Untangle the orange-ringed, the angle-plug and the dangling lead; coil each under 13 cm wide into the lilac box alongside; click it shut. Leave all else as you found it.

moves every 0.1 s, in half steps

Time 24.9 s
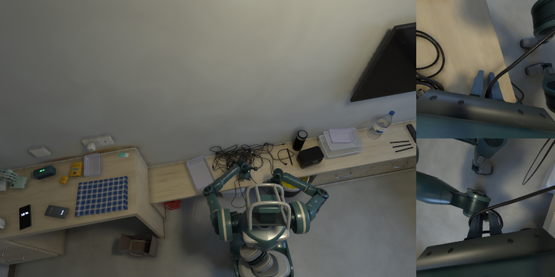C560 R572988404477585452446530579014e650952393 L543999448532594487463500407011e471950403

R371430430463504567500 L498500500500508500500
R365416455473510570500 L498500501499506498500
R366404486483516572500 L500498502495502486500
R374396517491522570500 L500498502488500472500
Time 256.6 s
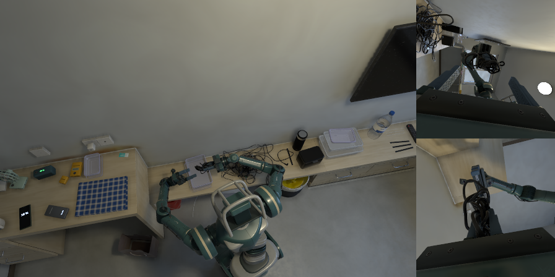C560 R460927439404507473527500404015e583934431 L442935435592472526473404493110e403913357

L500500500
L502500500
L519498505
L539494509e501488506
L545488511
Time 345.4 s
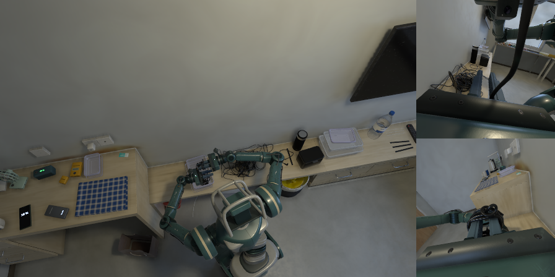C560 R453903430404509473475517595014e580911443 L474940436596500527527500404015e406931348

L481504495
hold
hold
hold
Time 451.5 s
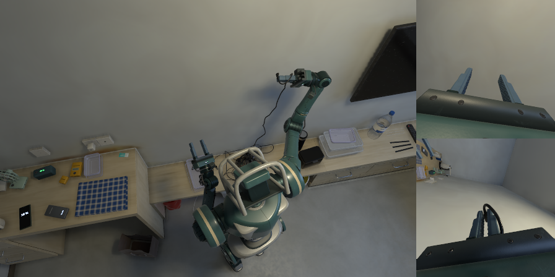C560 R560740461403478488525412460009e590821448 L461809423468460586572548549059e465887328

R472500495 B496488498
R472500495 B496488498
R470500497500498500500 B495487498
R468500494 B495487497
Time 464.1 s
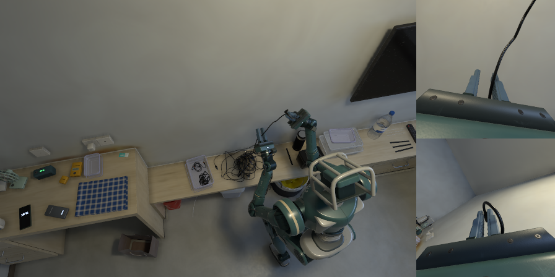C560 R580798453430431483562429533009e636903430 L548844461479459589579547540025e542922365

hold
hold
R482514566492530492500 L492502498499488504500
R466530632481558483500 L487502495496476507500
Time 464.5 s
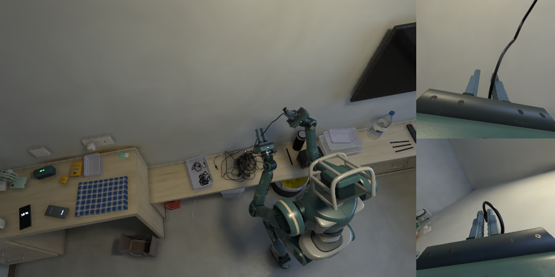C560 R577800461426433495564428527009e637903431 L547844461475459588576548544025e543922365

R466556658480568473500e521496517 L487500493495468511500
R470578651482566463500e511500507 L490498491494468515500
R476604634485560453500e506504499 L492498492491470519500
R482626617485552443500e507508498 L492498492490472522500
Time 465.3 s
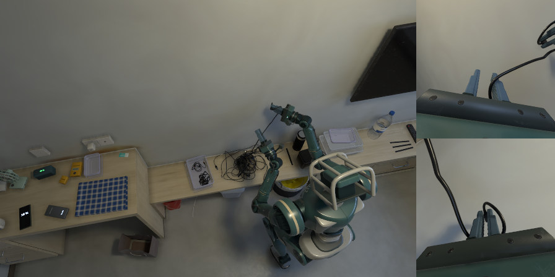C560 R570851502416505554503401514009e646905434 L545843459455459580538572558026e547922370

R517668479488492423500e555514511 L502496499488492524500
R524664452487480425500e557512510 L504496499489498522500
R529654423484466430500e556514507 L506494501489502522500
R534636401480454438500e548512505 L506494501491506520500
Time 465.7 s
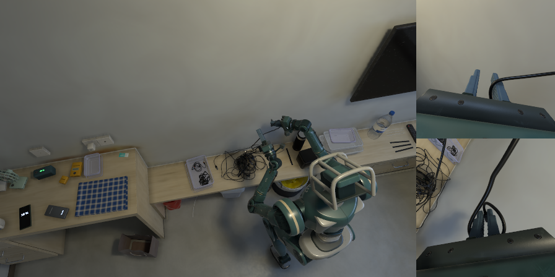C560 R574882490423551539453414520009e656908435 L546843460461460583525582552027e541919369

R540616378478444445500e541512500 L508492502493512519500
R544596360476436455500e534514496 L510490502494516515500
R545566346475430467500e539508499 L508488502497520512500
R545540338472428479500e559492518 L508490502499524506500
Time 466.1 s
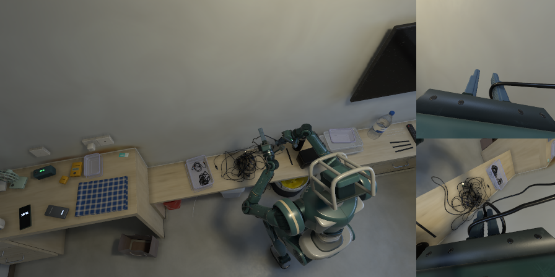C560 R582898461434575496425434505009e663910435 L549843461475460588522586545027e533916367

R545508332467426490500e574474532 L508490502500528500500
R545480332463428501500e565470530 L505492503501530494500
R543448340459430517500e536486513 L503490505503530486500
R537422348456436528500 L501492504502530482500
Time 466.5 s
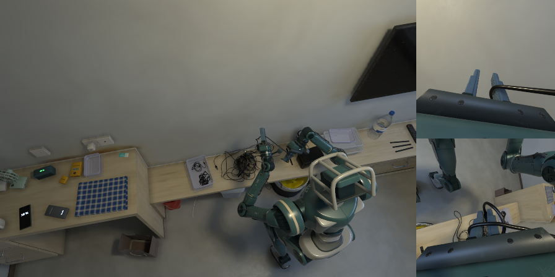C560 R590891428445566448430430486009e674905441 L552843461492460591535584540027e526914363

R531394363455442541500 L499492506503530478500
R524372382455450549500 L497494505502528476500
R518352408455462557500 L494498507500524475500
R512338433454474563500 L494498507498520473500
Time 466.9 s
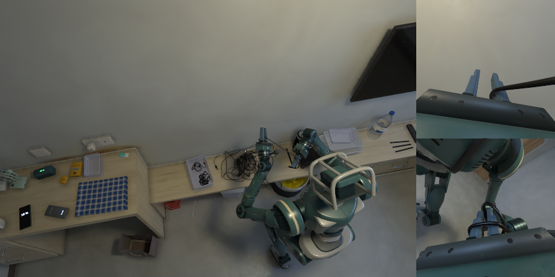C560 R593865408450526418460408495009e665909437 L554843462503460591556577532026e524913361

R505328462453488567500 L492500508498516473500
R498322491453502569500 L494502507499514471500
R488326526453514565500 L493504502501510471500
R481332553454526561500 L492504500500504473500
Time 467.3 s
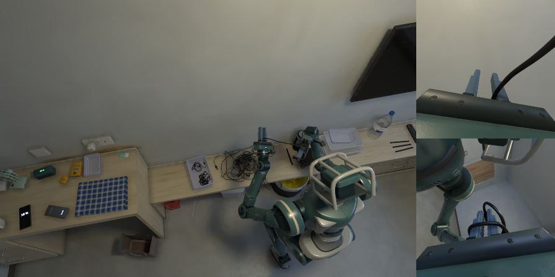C560 R591830408446477419504403525009e650910431 L552843463502459591572564527026e527916361

R474348582457538558500 L490504500500498475500
R470364606459548552500 L490502500502494476500
R467386630461558542500 L488504497501488478500
R463412643464564530500e492478517 L486504497502484482500
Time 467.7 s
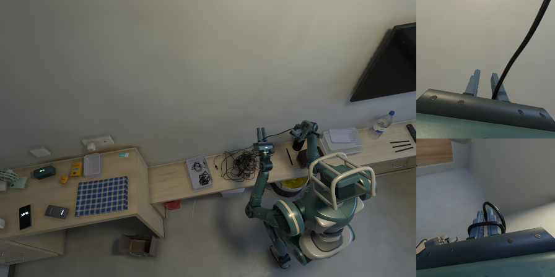C560 R584805431437440451545420540009e638906428 L550844462489460591580551532026e538921364

R462440657467570519500e516482528 L487502495503480488500
R462468668469574507500e518484527 L487500495501476494500
R464502668475574494500e521488524 L485500492500472502500
R467530663478574482500e523492522 L486498490498470508500
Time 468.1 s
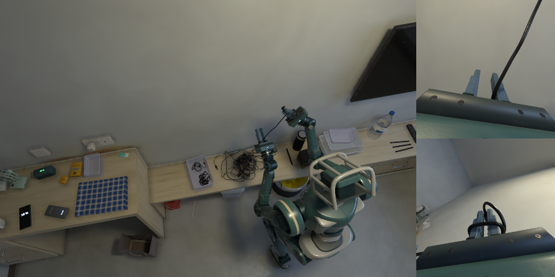C560 R576802464425434499563427526009e641903433 L547844461472459587574549546026e551924366

R472560658481572469500e519496515 L488500491495470513500
R477574638484562463500e505498505 L490498491494472517500
R489554590490538475500 L493498494495480513500
R498520534496516491500
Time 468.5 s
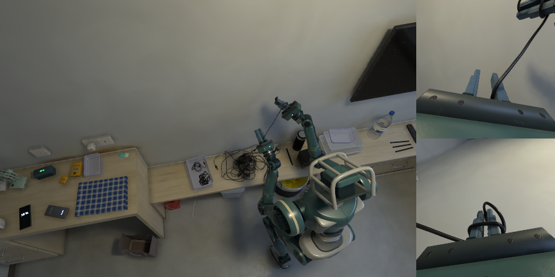C560 R571814488419451533555417512009e643902435 L545844460461460583561557556026e558925368

hold
hold
hold
L500500498
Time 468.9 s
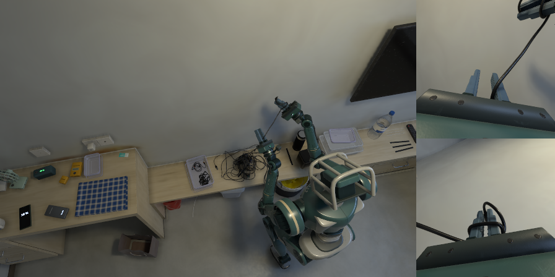C560 R571814488419452534554417512009e642902434 L545844460461460583560557556026e558925368

hold
R504500501 L500506498
R504514501e501514504 L500518498e495518497
R502530500e501532504 L500534498e494536499
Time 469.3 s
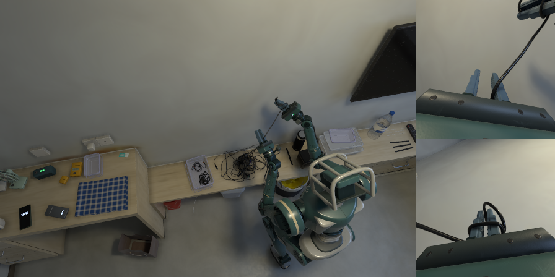C560 R572817488419452534554417512009e643904434 L545846460461460583560557556026e558926368

R502544500e501544502 L498548500e495548497
R502550499e506550499 L499554498e500550490
R504546499e506546501 L500550498e498548491
R502540500e503542503 L500544498e497544497
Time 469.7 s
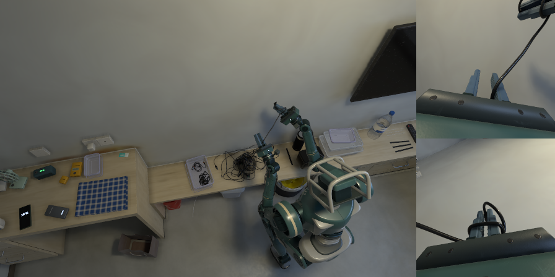C560 R572827488419452534554417512009e643914434 L545857460461460583560557556026e559936367

R502536500e501540504 L500542500e494542499
R502538499e500540502 L500542498e496542499
R502536499e500540502 L500540498e496542499
R502530499e497534505 L500534498e493540504
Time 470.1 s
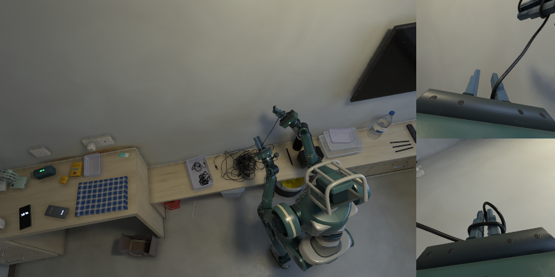C560 R572836488419452534554417512009e643923434 L545866460461460583560557556026e559945367

R502514500e496520507 L500518500e490526508
Le493512504
R502494499 L500498498
hold
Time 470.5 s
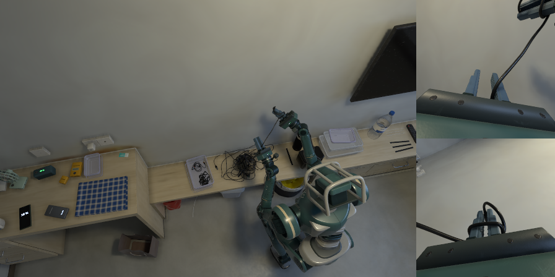C560 R572838488419452534554417512009e643926435 L545867460461460583560557556026e558948368

hold
hold
R497550538496516474500 L497498495496492507500
R491606572490530448500e514506503 L496496491494482517500
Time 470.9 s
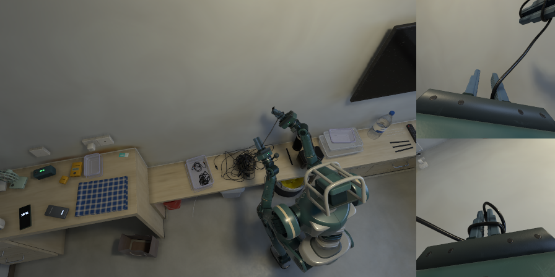C560 R571845493417463541545411510009e643926435 L545867459459460582556560557026e558948369

R494646577489532434500e523510506 L498496493490480522500
R499658555489524427500e535512508 L499496494488482524500
R506668526490512423500e549512512 L499494496488486526500
R513668497488498423500e554510513 L503494497488490524500
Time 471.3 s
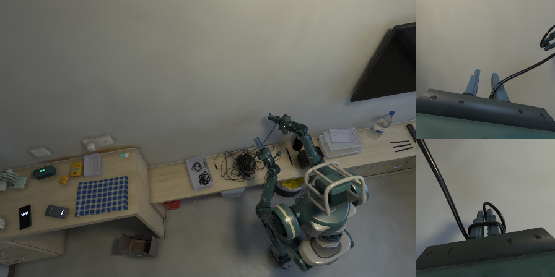C560 R570877501417510554498401515009e649928436 L545866459456459580537573558026e556948370

R521668466488484423500e559510512 L504494499488496524500
R529658441486472429500e557508512 L506494499488500524500
R533646413483460432500e553508509 L506494499490506524500
R540634392480450438500e549508503 L506490499491510520500
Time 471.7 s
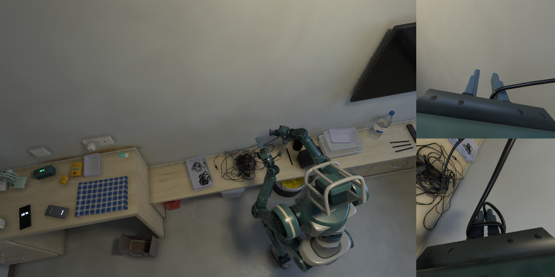C560 R575908487424555534448417519009e660931438 L547866460463459583524582551027e549946369

R542608370479440450500e541510500 L508490500494514517500
R547584357477434459500e532514493 L508488500496518516500
R550558343472428473500e538510497 L506486499498524510500
R550530337469426484500e558490514 L504484501499528504500
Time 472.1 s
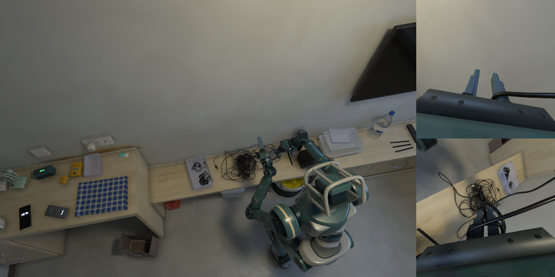C560 R583922457436576491424435502009e666932437 L550866461477459588524586546027e539944366

R546496334466426498500e564478524 L508488502500530498500
R544466336461428509500e549480518 L507492504502532492500
R540432343457432523500e515500499 L507494504501534486500
R535406356455438532500 L505496503500534484500
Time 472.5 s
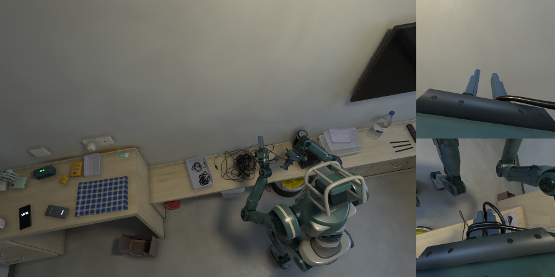C560 R590915429445566449429431486009e675929441 L552866461491459591536584542026e531941363

R527378373454446545500 L505496503501532480500
R520358394452456552500 L503498503500528475500
R512344423453468559500 L501500504498524473500
R507330446452478562500 L499502504498522473500
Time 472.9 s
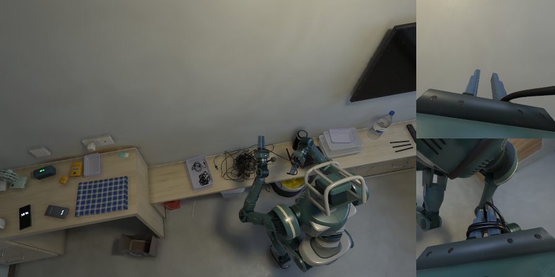C560 R594884406450521416465406497009e664933436 L553866462503459591559574532026e529940362

R499324477453492567500 L497504505498518473500
R492324506453506567500 L493504504498512473500
R486328540453520565500 L491502502500506473500
R483336564454532561500 L489504502500502475500
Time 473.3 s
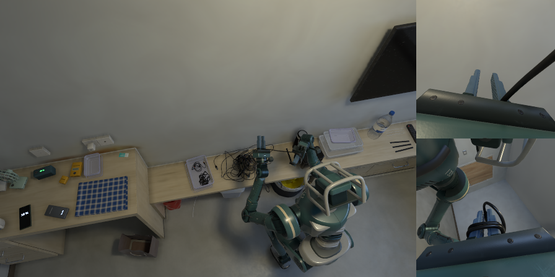C560 R591850410446471421509405528009e648933431 L552866462501459591574562527026e533942362

R476352593458544556500 L487504501500498475500
R473370613462554546500 L483508502499492477500
R467396636462564536500 L484506498503488480500
R464420650465568526500e494480517 L486504497504484484500
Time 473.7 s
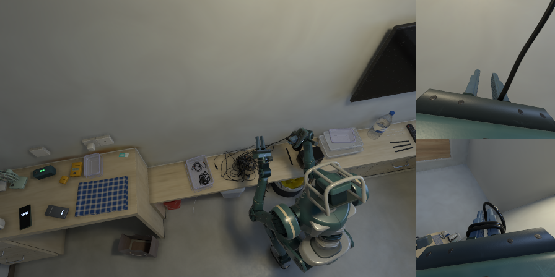C560 R584827434436437456548422540009e637929428 L550867462488459591580549533026e545947364

R463452662470574513500e521484532 L485502494502480490500
R465480669473576502500e530484536 L485502494500476498500
R466512667476576488500e532488530 L483500492499472506500
R467540663479574476500e525490525 L486500490497470512500
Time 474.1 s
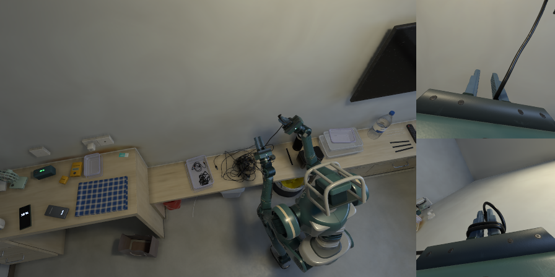C560 R575826468424436505563426524009e642926434 L547867461471460587573549547026e559949367

R474570650484568465500e516496512 L488500489496470516500
R479594639485562453500e505500503 L490500489493470519500
R485618620487552443500e508504500 L492498492490472522500
R491636599489542436500e516506504 L494496490488474524500
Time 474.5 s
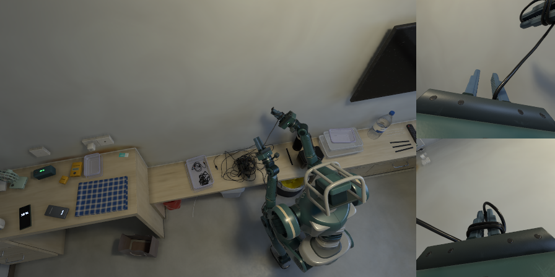C560 R570844492417461540546412511009e644926435 L545867460460460582557559557026e566949369

R499654574491530428500e533508510 L494496490488478524500
R507652549490520430500e542508514 L496496491490484524500
R509600529495510453500e534502514 L496496491494492517500
R508540516499502479500
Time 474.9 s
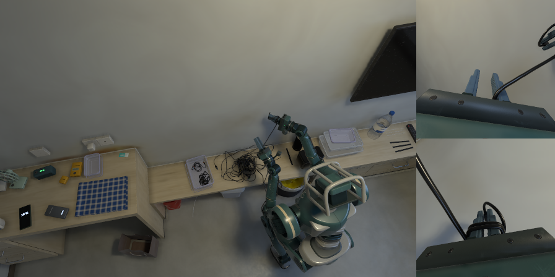C560 R570872502417502556506401514009e649929435 L545867459455459579539571559027e566949370

hold
hold
hold
hold
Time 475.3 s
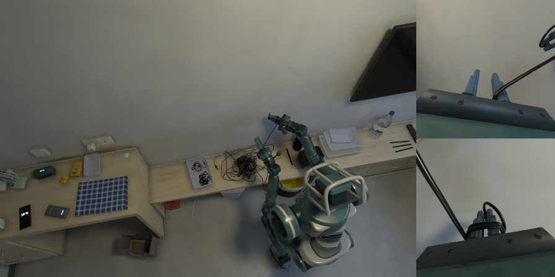C560 R570873502417504556505401514009e649928436 L545867459455459579539571559027e566949370

hold
hold
hold
hold
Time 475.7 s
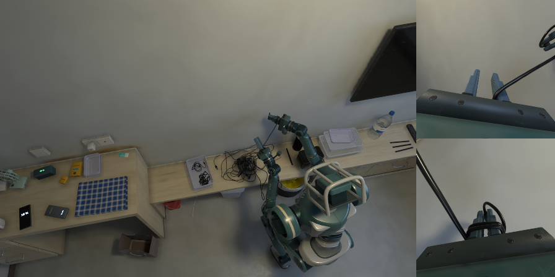C560 R570872502417504556505401514009e649928436 L545867459455459579539571559027e566949370

hold
hold
hold
hold
R507504506 L498500493
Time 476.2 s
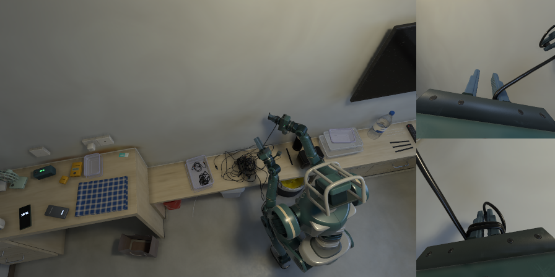C560 R570873502417504556505401514009e649928436 L545867459455459579539571559027e566949370

R507514506e507512506 L498510493e486516499
R504522507e507522506 L498520493e486524499
R504518507e506518508 L496516493e485522501
Le486508499
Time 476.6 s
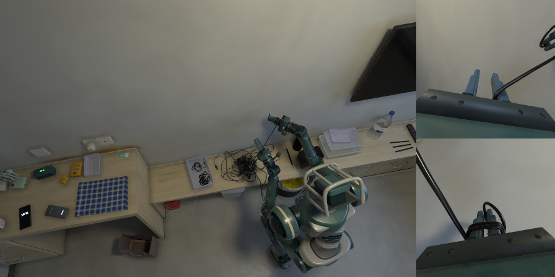C560 R570876502417504556505401514009e649932436 L545870459455459579539571559027e566952370

hold
hold
hold
hold
